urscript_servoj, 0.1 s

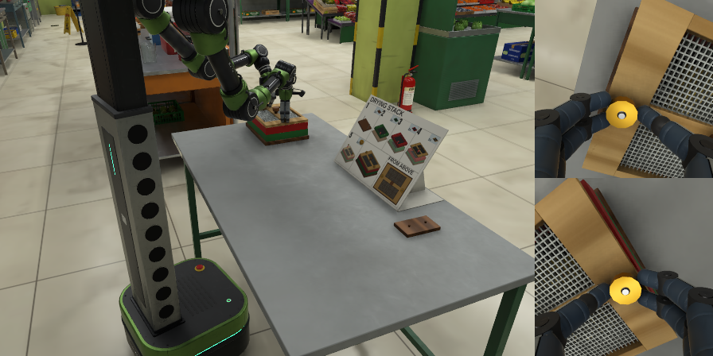R joints -26 24 80 16 -67 155, 607 63 112, 0 0 -100, -65 -76 0, 24, tips 0 -20 145, 12 22 146, -12 20 146. L joints 13 37 60 40 -102 85, 667 285 112, 0 0 -100, 2 -100 0, 24, tips 0 21 144, 12 -21 146, -12 -19 146. Torso joints 695. Base. Camera -498 -1351 746, 51 72 -46, 81 -58 -1
servoj([-0.4489, 0.4229, 1.3931, 0.2787, -1.1719, 2.7101]) # right
rq_move(207) # right
set_thumb([0.000, -0.020, 0.145]) # right
set_index([0.012, 0.022, 0.146]) # right
set_middle([-0.012, 0.020, 0.146]) # right
servoj([0.2246, 0.6379, 1.0402, 0.6973, -1.7857, 1.4803]) # left
rq_move(207) # left
set_thumb([0.000, 0.021, 0.144]) # left
set_index([0.012, -0.021, 0.146]) # left
set_middle([-0.012, -0.019, 0.146]) # left
set_torso([0.695])
set_base([0.000, 0.000, 0.0000])

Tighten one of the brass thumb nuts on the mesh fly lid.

servoj([-0.3969, 0.4971, 1.2763, 0.5855, -1.3888, 2.1343]) # right
rq_move(203) # right
set_thumb([0.000, -0.020, 0.144]) # right
set_middle([-0.012, 0.022, 0.146]) # right
servoj([0.2206, 0.5179, 1.2390, 0.6506, -1.4976, 1.9593]) # left
rq_move(204) # left
set_thumb([0.000, 0.022, 0.145]) # left
set_index([0.012, -0.022, 0.146]) # left
set_middle([-0.012, -0.020, 0.146]) # left
set_base([0.000, 0.000, 0.0002])
